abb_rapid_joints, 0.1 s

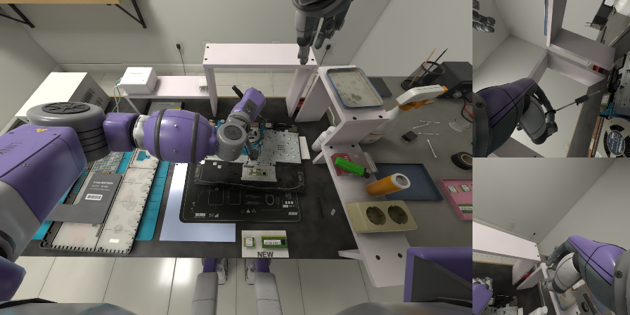R joints 151 32 -106 125 68 -108 117, 491 -143 326, 18 -23 -96, 80 -53 28, 26, tips 15 26 125, 24 67 125, 6 67 125, -10 40 66. L joints 93 24 -101 108 -24 -70 69, 561 -46 114, 75 8 -66, -56 61 -57, 0, tips 17 -37 105, 19 -53 108, 7 -44 63, -10 -42 56. Torso joints 383. Base. Head 0 63. Camera 164 0 502, 45 0 -89, 0 -100 0
T_ROB_R: MoveAbsJ [150.7,32.2,-106.4,125.0,68.3,-108.2,116.6], vmax, fine, tool0;
T_ROB_R: g_MoveTo 25.9;
T_ROB_R: Set_thumb [15.1,26.5,124.7];
T_ROB_R: Set_index [24.0,67.3,125.3];
T_ROB_R: Set_middle [6.1,67.5,125.3];
T_ROB_R: Set_ring [-10.1,40.4,65.8];
T_ROB_L: MoveAbsJ [93.0,23.8,-101.3,107.9,-23.7,-70.5,68.8], vmax, fine, tool0;
T_ROB_L: g_MoveTo 0.0;
T_ROB_L: Set_thumb [17.3,-37.1,105.2];
T_ROB_L: Set_index [18.9,-53.4,107.9];
T_ROB_L: Set_middle [6.9,-43.9,63.0];
T_ROB_L: Set_ring [-10.4,-42.5,55.9];
Set_torso [383.0];
Set_base [0.0,0.0,0.0];
Set_head [-0.1,62.9];

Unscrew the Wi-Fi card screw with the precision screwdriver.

T_ROB_R: MoveAbsJ [150.7,27.3,-109.1,116.0,75.1,-108.7,117.5], vmax, fine, tool0;
T_ROB_R: g_MoveTo 26.2;
T_ROB_R: Set_thumb [15.2,26.3,124.7];
T_ROB_R: Set_index [24.0,67.3,125.2];
T_ROB_R: Set_middle [6.0,67.8,125.3];
T_ROB_R: Set_ring [-10.2,40.0,66.0];
T_ROB_L: MoveAbsJ [95.0,22.5,-106.6,107.2,-33.7,-69.7,64.6], vmax, fine, tool0;
T_ROB_L: Set_thumb [21.7,-61.8,86.8];
T_ROB_L: Set_index [26.0,-27.4,84.4];
T_ROB_L: Set_middle [6.9,-43.9,62.9];
T_ROB_L: Set_ring [-10.3,-41.6,56.6];
Set_head [-0.1,62.8];
